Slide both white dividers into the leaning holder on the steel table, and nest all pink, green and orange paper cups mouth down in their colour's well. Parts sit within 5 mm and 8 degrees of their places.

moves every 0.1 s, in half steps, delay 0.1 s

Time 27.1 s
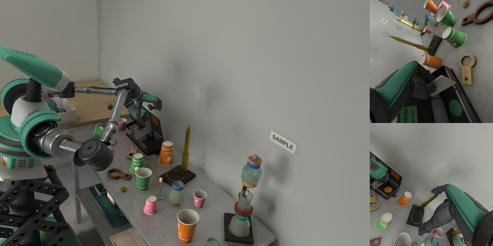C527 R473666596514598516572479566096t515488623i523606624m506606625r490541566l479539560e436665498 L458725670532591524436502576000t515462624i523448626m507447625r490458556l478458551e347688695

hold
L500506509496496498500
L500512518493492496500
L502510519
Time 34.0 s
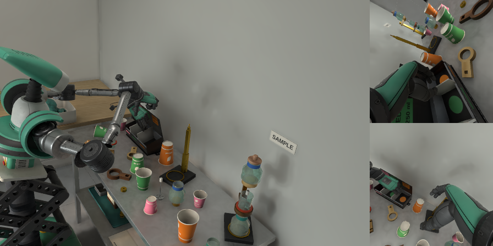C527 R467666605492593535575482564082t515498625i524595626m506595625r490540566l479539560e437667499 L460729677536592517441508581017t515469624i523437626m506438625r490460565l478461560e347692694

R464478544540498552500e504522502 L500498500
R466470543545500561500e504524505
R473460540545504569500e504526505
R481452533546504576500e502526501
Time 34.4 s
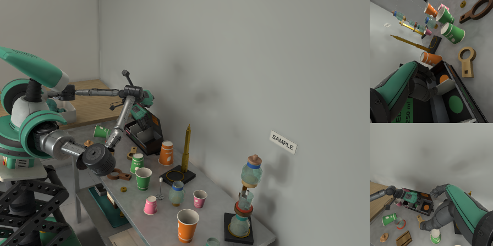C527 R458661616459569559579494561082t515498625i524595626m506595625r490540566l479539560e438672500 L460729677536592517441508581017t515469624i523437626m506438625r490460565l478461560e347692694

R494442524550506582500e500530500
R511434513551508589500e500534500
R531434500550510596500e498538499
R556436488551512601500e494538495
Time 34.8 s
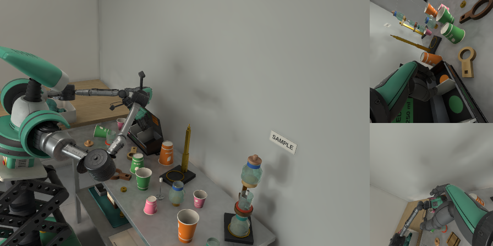C527 R456647622437512576577521560082t515498625i524595626m506595625r490540566l479539560e439678501 L460729677536592517441508581017t515469624i523437626m506438625r490460565l478461560e347692694

R579442473551512605500e492536494
R601458458552512608500e490538493
R622478444555514612500e487540491
R638500430556514614500e485538490
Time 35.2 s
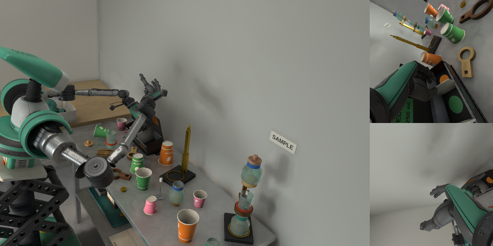C527 R473632617462442572554550568082t515498625i524595626m506595625r490540566l479539560e438686500 L460729677536592517441508581017t515469624i523437626m506438625r490460565l478461560e347692694

R647528416555516616500e481538488
R648558406556518614500e480536487
R643586394558520614500
R638614382561524613500
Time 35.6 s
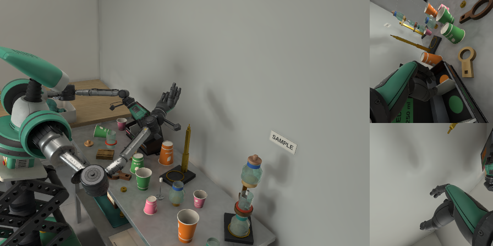C527 R506636599535416542517550585082t515498625i524595626m506595625r490540566l479539560e434693497 L460729677536592517441508581017t515469624i523437626m506438625r490460565l478461560e347692694

R631642365568530616500
R619662350573538619500e475530487
R598668346574546613500e482528495
R572664357567550605500e494528508
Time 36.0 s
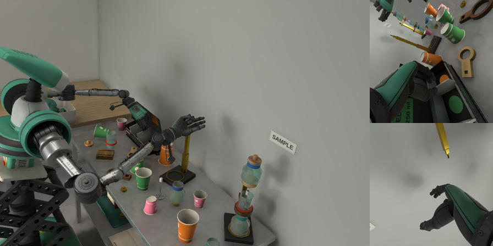C527 R537667569594466496508513599082t515498625i524595626m506595625r490540566l479539560e428699493 L460729677536592517441508581017t515469624i523437626m506438625r490460565l478461560e347692694

R548652381559548596500e505526521
R525634416547540587500e516522531
R507612452538528578500e524518540
R494592486529516569500e529512544
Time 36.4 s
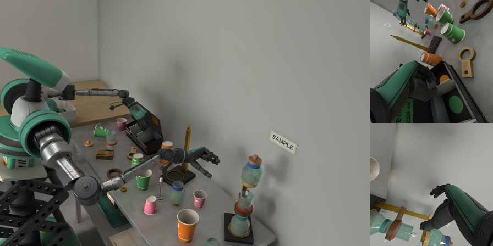C527 R549703542584543467542489590082t515498625i524595626m506595625r490540566l479539560e429704496 L460729677536592517441508581017t515469624i523437626m506438625r490460565l478461560e347692694

R486568511523506559500e532504543
R478550525519500550500e529498540
R474536532515494544500e525496538
R475522535514492539500
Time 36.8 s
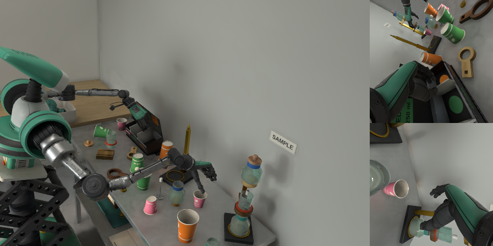C527 R544722543549583475552496586082t515498625i524595626m506595625r490540566l479539560e436705507 L460729677536592517441508581017t515469624i523437626m506438625r490460565l478461560e347692694

R475516535512490533500
R476508533511488526500
R479504527509490522500
R484500523507492517500
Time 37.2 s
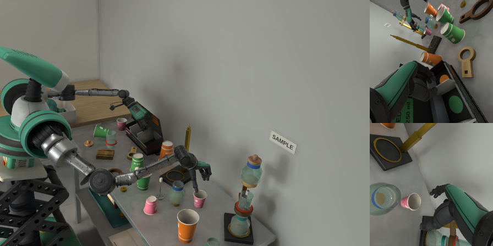C527 R538726551530594485545499589082t515498625i524595626m506595625r490540566l479539560e439704513 L460729677536592517441508581017t515469624i523437626m506438625r490460565l478461560e347692694

R486498518503494511500
R491498509502496505500
R496500503501498503500
hold
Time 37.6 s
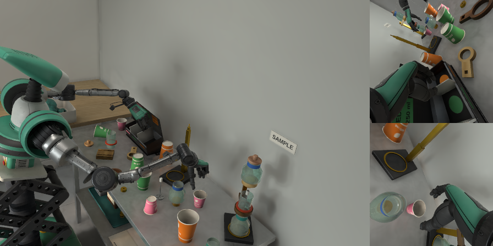C527 R535726554524596489542501591082t515498625i524595626m506595625r490540566l479539560e440703515 L460729677536592517441508581017t515469624i523437626m506438625r490460565l478461560e347692694

hold
hold
R506514505
R512532511
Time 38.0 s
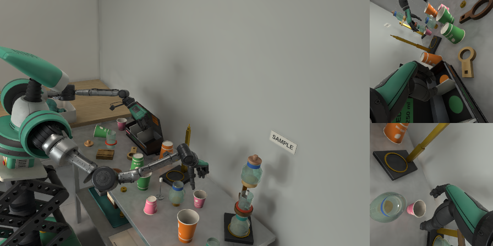C527 R536727554523597489542501591082t515498625i524595626m506595625r490540566l479539560e441703516 L460729677536592517441508581017t515469624i523437626m506438625r490460565l478461560e347692694

R514544512
R512544508
R507538504
R502528501
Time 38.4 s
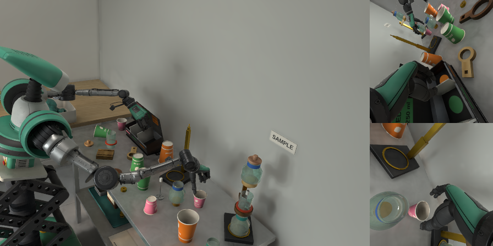C527 R538735557523597489541501591082t515498625i524595626m506595625r490540566l479539560e441705519 L460729677536592517441508581017t515469624i523437626m506438625r490460565l478461560e347692694

R500516500
hold
hold
R500498500502500501500
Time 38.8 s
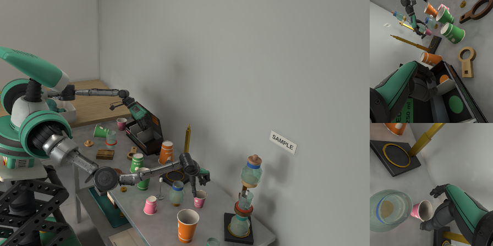C527 R538738556523597489541501591082t515498625i524595626m506595625r490540566l479539560e441706519 L460729677536592517441508581017t515469624i523437626m506438625r490460565l478461560e347692694

hold
hold
R505518496t500501500i500498500m500497500
R510538489499500497500t500503500i500496500m500496500
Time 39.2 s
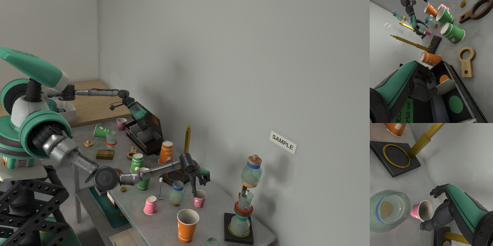C527 R539739556523597489541500591081t515499625i524595626m506594625r490540566l479539560e441706520 L460729677536592517441508581017t515469624i523437626m506438625r490460565l478461560e347692694

R508544493
R502536496t500503500
R500520500t500507500i500497500m500496499l500500499
Rt500500499i500499500m500499500
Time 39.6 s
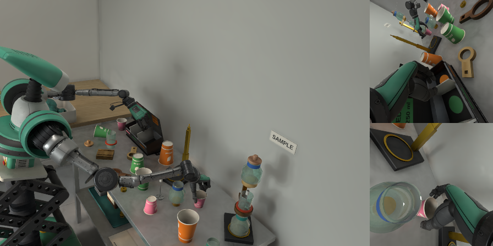C527 R540747555524597489541500591074t515502625i524591626m506591625r490540566l479539560e440708521 L460729677536592517441508581017t515469624i523437626m506438625r490460565l478461560e347692694

R500500500t500504500i500497500m500498500
Rt500497500i500501500m500502501
Rt500502500i500498500m500497500
Rt500507500i500493500m500492500
